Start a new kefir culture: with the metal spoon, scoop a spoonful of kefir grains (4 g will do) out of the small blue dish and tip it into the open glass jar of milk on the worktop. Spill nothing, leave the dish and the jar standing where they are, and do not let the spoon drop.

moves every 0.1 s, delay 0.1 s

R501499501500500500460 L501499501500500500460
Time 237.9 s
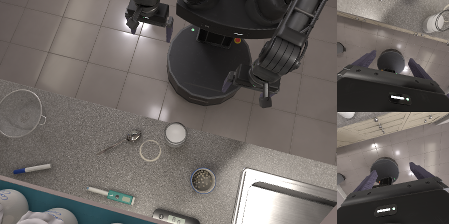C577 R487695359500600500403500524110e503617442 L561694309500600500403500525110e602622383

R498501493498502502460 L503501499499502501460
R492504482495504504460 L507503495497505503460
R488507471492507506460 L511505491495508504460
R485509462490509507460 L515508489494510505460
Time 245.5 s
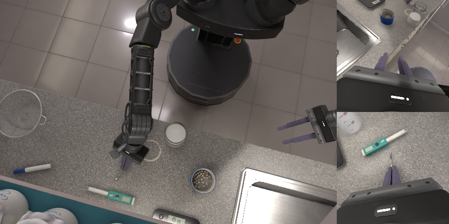C577 R462740250473585454414500551002e490676365 L599715278436574482473499596037e633630367

R499478508
R501465511500498500500
R506458514501496500500
R513452516501491501500
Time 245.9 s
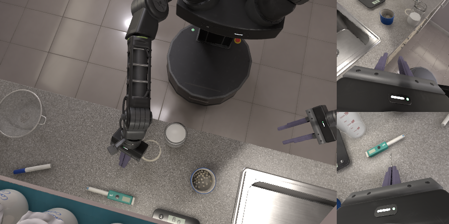C577 R462729253473585454413499550002e487670369 L599714277436574482473499596037e633630367

R520451517501486502500
R526457516502482502500
R533466513502479503500
R537476509502477503500e495489511
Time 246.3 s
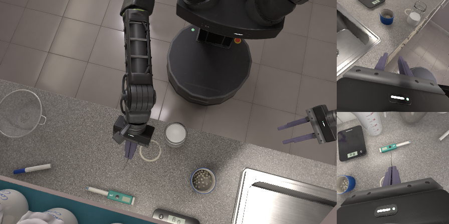C577 R472709260481585450404496528002e484655378 L599714278436574482473499596037e633630367

R539484507502475503500e495496507
R539490505501475503500e497498504
R539493504500476504500e498500502
R539495504500476504500
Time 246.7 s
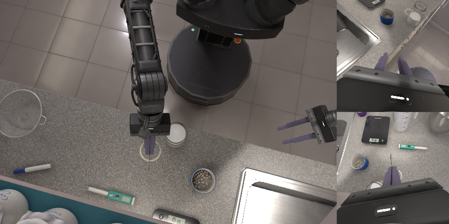C577 R491703262497585447402489486002e482651382 L599715277436574482473499596037e633630367

R540497504500476503500
R540498503499476503500
R539499503499475504500
R539500503499475503500
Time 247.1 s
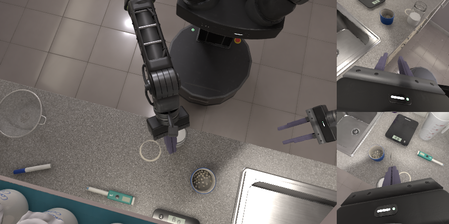C577 R507702263511585448412484455002e482651382 L599714277436574482473499596037e633630367

R539499503498476503500
R539500503498476503500
R539501503497476503500
R539503503497476502500
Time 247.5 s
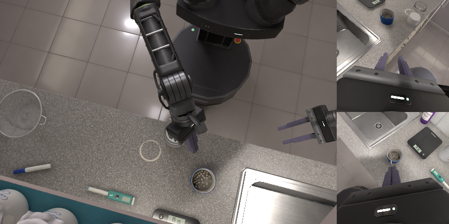C577 R525702264525584453436478427002e484655378 L599714278436574482473499596037e633630367

R539504504497476502500e509517484
R539505504497476502500
R539508504496476502500
R540512504496476502500
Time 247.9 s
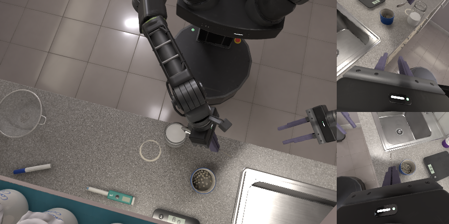C577 R543705265539583461468473409002e488661372 L599715277436574482473499596037e633630367

R540516504496476501500
R540525505496476501500
R538533506496476501500
R535538506496478500500
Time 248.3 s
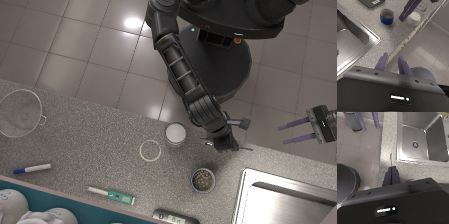C577 R561715267550582473504467406002e496669365 L599715277436574482473499596037e633630367

R530540505497482500500
R518537502498489500500
R507532500498495500500
R500524500499498500500
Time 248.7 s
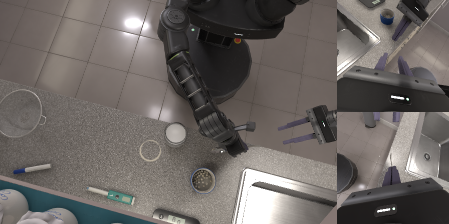C577 R572732268556581482525463411002e505680360 L599715277436574482473499596037e633630367

R498517501
R498509501
R498503501
R499500502
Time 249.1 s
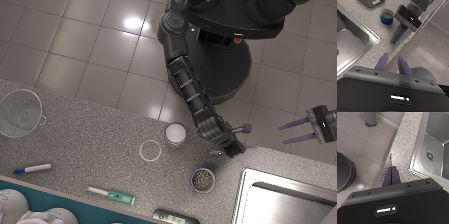C577 R571739267556581483526463411002e505684359 L599715277436574482473499596037e633630367

hold
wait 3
R499498501500500500513
R499497500500500500517
hold
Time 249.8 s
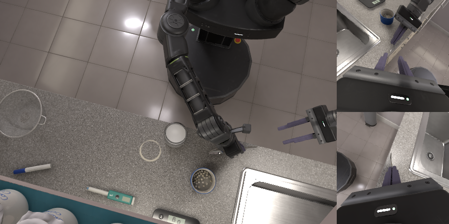C577 R571739267556581483526463411002e505684359 L599715277436574482473499596037e633630367

R499498501
hold
hold
hold
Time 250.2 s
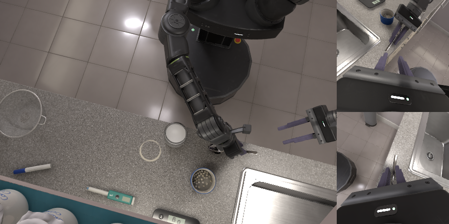C577 R571738267556581483526463411019e506684359 L599715277436574482473499596037e633630367

R500499502500500500506
R500496502
R499492503500500500508e499501501
R498487505
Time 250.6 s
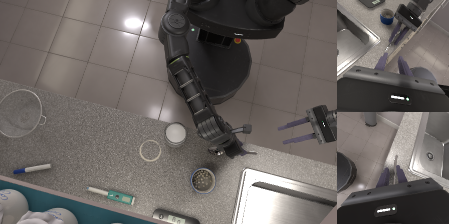C577 R571737267555581483526463411029e505684359 L599715277436574482473499596037e633630367

R497483507500500500511
R497477509
R497474510
R498477509
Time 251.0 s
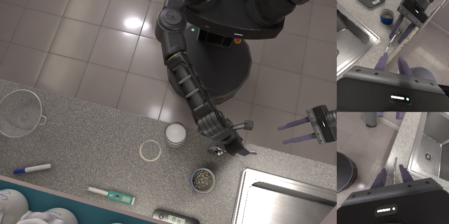C577 R571731269555581483526463411044e502680360 L599715277436574482473499596037e633631367

R498483508
R498490505
hold
hold
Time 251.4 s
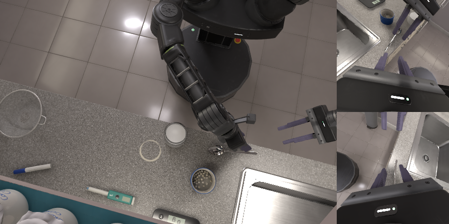C577 R570723272555581483526463411044e500676362 L599715278436574482473499596037e633631367

hold
R500487502500500500522
R497475503500502500500
R485474512502507500500
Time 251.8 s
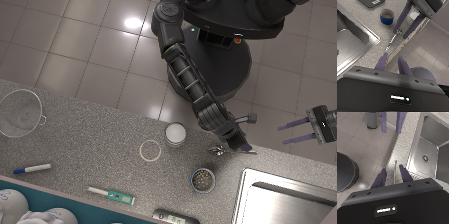C577 R570719272555581483526463411044e500675362 L599715277436574482473499596037e633631367

R470481523505513501500e462481520 L498499501499500500500
R456488533506518502500e450478530 L489502496496499503500
R449494540507520502500 L478506491493499506500
R443498545509522502500 L470510487491501507500
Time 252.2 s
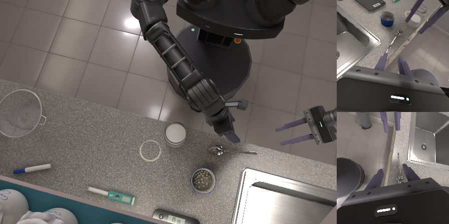C577 R555712283549584477506470405066e485666371 L596716276433571479472502596037e633630367

R438499548510524502500 L463512484491503508500
R435499551510525503500e470469559 L456514482494507510500
R432498553510525503500 L453515481497512510500
R431497554511526503500 L460519486501515509500
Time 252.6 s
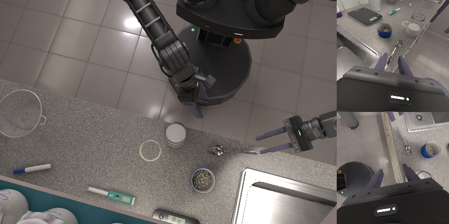C577 R527712304536589472470482406066e468651396 L578722268423560479480508598037e631637359

R433495554511526503500e503468562 L471522493504517509500
R436492552511525503500e512471556 L485521499505515507500
R439492549510524502500e520474548 L496518503505511504500e500542477
R445491546509522502500e522478539 L500510503503506502500e504526489
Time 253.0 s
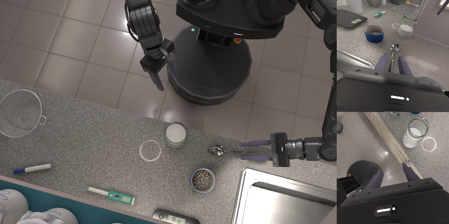C577 R495709329520595475433494426066e471634430 L568732265414551504504500600037e626662340

R449491543509520502500e518485531
R454492539508518502500e509494524
R459493535507516502500
R466494529506513502500
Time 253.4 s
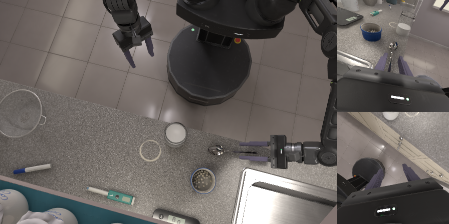C577 R476706344512597480416499445066e475630440 L568733266414550505506499600037e627664339

R474495523504510502500
R485496514502506501500
R494498506
hold
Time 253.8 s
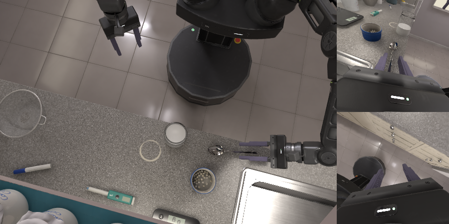C577 R467705352508598484410500456066e474632447 L568733266414550505506499600037e627664339

hold
hold
hold
L500500501500500501491
L500502501
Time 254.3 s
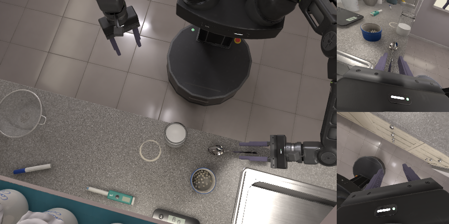C577 R466705352508598484410500456066e474632446 L568733266414550505506499600037e627664339

L501504501
L501504500e504505499
L500504500e506506499
L500504500e504505499
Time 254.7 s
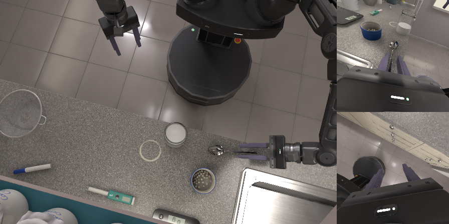C577 R466705352508598484410500456066e474632446 L568735265413550505506499600028e628665339

L500504501e503504499
L500504501e504505499
L500504501e503505499
L501504501e500503499
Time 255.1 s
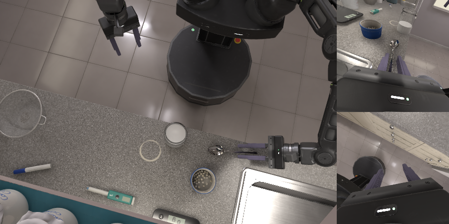C577 R466705352508598484410500456066e474632446 L567737265413550505506499600028e630667338

L501504501e500504498
L500505501e500505498
L500504501e499503499
L500499501e499500500
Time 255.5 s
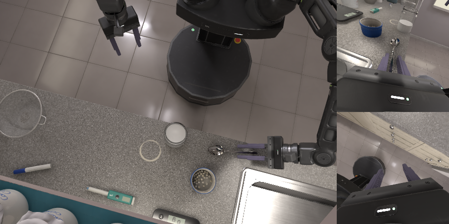C577 R467705352508598484410500456066e474632446 L567739265413549505506500600028e630668338

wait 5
L500499501500500500472
hold
hold
hold
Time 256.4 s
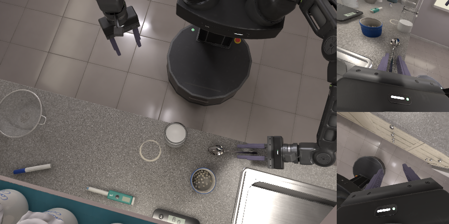C577 R466705352508598484410500456066e474632446 L567739265413550505506499600028e630668338

hold
hold
hold
hold
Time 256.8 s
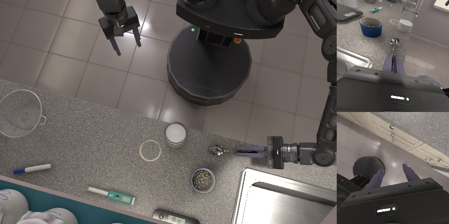C577 R466705352508598484410500456066e474632446 L567739265413550505506499600009e630668338

hold
hold
L501488501
L501477501499500499500
L499471500495497497500
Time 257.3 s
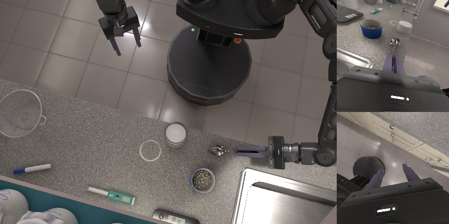C577 R467705352508598484410500456066e474632446 L567735265413550505505499600008e630667338

L499471498492494495500
L498475497490492494500
L497481496488491492500
L496485496488490491500
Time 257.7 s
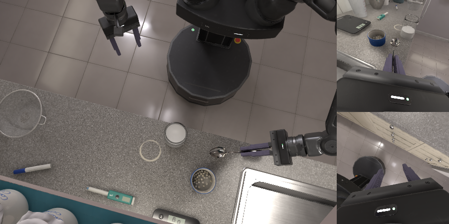C577 R467705352508598484410500456066e474632446 L566724264418556490496512599008e631652346

L496486496488490490500
L496487496488491489500
L495487496489492489500
L493487495489492488500
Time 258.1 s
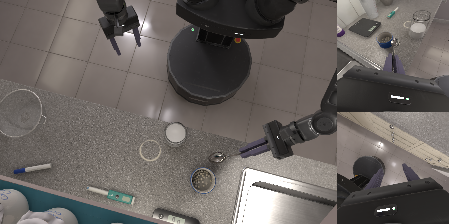C577 R466705352508598484410500456066e474632446 L564718261433565465485534593008e629636359

L492488494490492487500
L492488494490492487500
L491488493491492487500
L490489492492492486500
